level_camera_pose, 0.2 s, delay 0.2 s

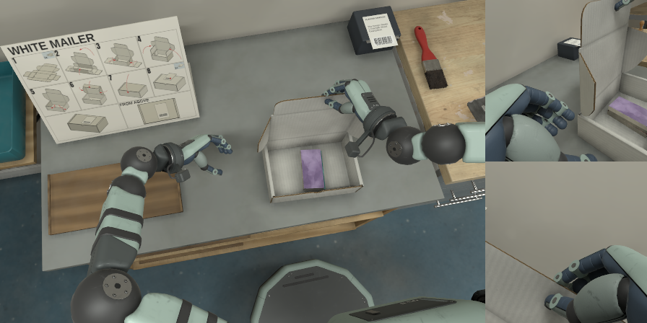R 185 723 379, -51 78 35, -11 -46 88, 0, tips 15 34 104, 22 45 105, 4 43 104, -10 41 102. L -50 813 266, 66 71 -25, -34 0 -94, 42, tips 12 -13 104, 18 -67 105, 3 -67 105, -10 -67 102. Base. Camera 1006, -1 95 31, 100 1 0
R546681345449578535489454588000t500500500i500500500m500500500r500500500 L487703316566571475466500406042t500500500i500500500m500500500r500500500 B500500500

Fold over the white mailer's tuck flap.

R547682340447571547491440580000t500525488i494484492m500494497r500497498 L487703316566571475466500406041
